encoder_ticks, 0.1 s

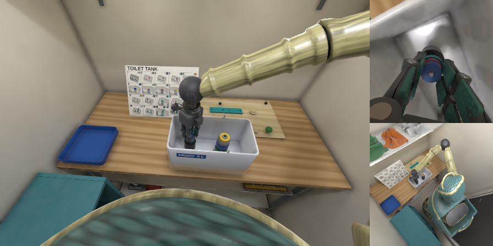R joints 118 15 63 122 105 61 37, 518 102 173, 0 0 -100, 86 -51 0, 29. Torso joints 677. Base. Camera 126 20 703, 63 17 -75, 26 -97 0
3389,2218,2766,3432,3247,2740,2470,29,677,0,0,2048

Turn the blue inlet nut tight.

3419,2201,2738,3434,3266,2711,2759,19,677,0,0,2048
